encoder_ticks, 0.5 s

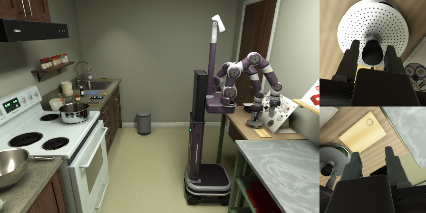R joints 14 4 35 105 1 36 10, 379 -268 202, 1 1 -100, -41 -91 -1, 40. L joints -40 32 34 88 0 27 147, 360 -67 78, -1 1 -100, 96 29 0, 42. Torso joints 790. Base. Camera -459 -1726 808, -2 94 -35, 100 2 0
2208,2093,2442,3242,2054,2459,2161,40,1588,2413,2436,3046,2048,2350,3722,42,790,0,0,2048

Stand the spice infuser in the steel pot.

2208,2094,2442,3242,2054,2459,2161,40,1587,2411,2437,3047,2044,2349,3932,42,790,0,0,2048
